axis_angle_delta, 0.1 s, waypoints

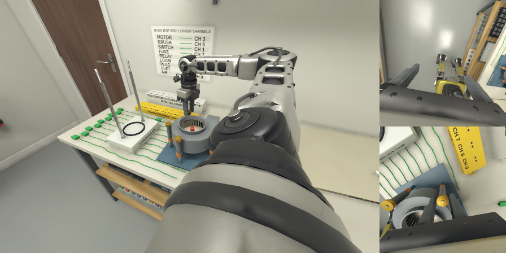R 303 -582 155, 0 0 -100, -19 -98 0, 35. L 299 164 442, 0 0 -100, 0 -100 0, 110. Base. Head -66 38. Camera 75 -79 493, 32 -72 -61, -91 -41 0

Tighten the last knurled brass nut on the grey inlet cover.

right position: 0.0 0.1 0.0; rotation: 0.00 0.00 1.00 41.0
left position: -0.1 0.1 0.0
base: 0.0 0.0 0.0
head: 0.8 -0.2
